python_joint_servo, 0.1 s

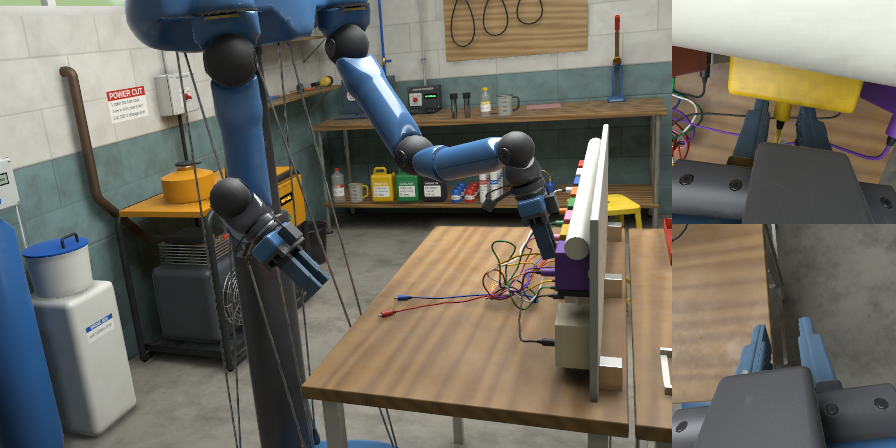R joints 52 -9 129 40 -99 -56, 392 -388 252, 65 20 -73, 30 -95 0, 28. L joints -19 36 68 -9 -90 33, 669 45 208, 27 7 -96, 25 -97 0, 28. Torso joints 841. Base. Camera 1143 -1275 681, -59 76 -27, 80 59 -10
right.servo_j([0.915, -0.158, 2.245, 0.703, -1.727, -0.973])
right.gripper.move(0.028)
left.servo_j([-0.338, 0.630, 1.179, -0.154, -1.571, 0.569])
left.gripper.move(0.028)
torso.move(0.841)
base.move(0.000, 0.000, 0.000)

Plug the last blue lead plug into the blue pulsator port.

right.servo_j([0.916, -0.160, 2.247, 0.704, -1.727, -0.974])
left.servo_j([-0.339, 0.608, 1.272, -0.147, -1.636, 0.527])
left.gripper.move(0.034)
